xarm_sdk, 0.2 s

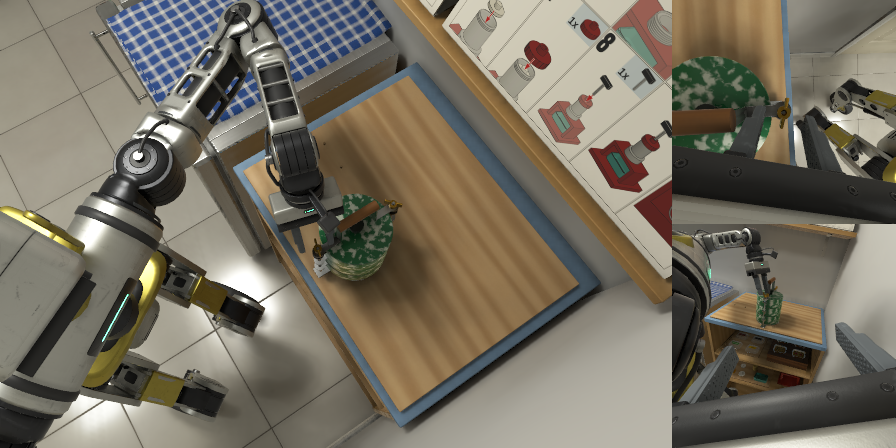R 179 -270 314, 41 90 -14, 87 -33 37, 110. L 316 247 195, 23 -29 -93, -77 -64 1, 42. Base. Camera 451 22 1055, -12 30 -95, 93 38 0
right.set_servo_cartesian([179.0, -269.7, 313.5, 111.3, -66.5, 136.0])
right.set_gripper_position(850)
left.set_servo_cartesian([316.2, 247.3, 195.2, 179.6, -22.0, -50.1])
left.set_gripper_position(321)
base.move(0.0, 0.0, 0.0)

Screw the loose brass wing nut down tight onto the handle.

right.set_servo_cartesian([179.4, -270.0, 313.3, 111.3, -66.6, 136.0])
left.set_servo_cartesian([320.8, 243.1, 195.0, 179.8, -8.3, -45.7])
